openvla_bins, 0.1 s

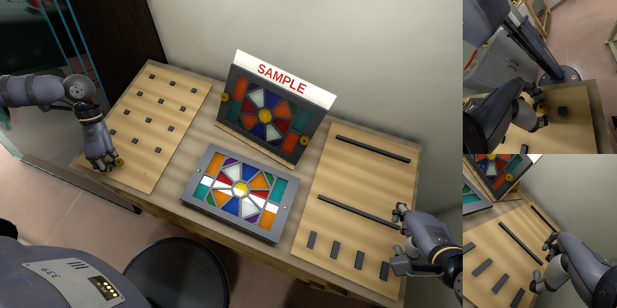R 368 183 562, 3 42 91, 20 -89 41, 29, tips 16 16 107, 16 78 108, 7 44 74, -10 40 66, -21 39 60. L -380 14 759, 3 42 91, -13 -90 42, 35, tips 15 -22 124, 23 -72 125, 6 -72 126, -10 -40 66, -21 -39 59. Base. Camera 708, -3 -42 -91

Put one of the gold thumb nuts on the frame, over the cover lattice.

128 128 128 128 128 128 78 128 128 128 128 128 128 128 128 128 128 128 128 128 128 128 128 128 128 128 128 128 74 128 126 128 128 130 128 128 130 128 128 128 128 128 128 128 128 128 128
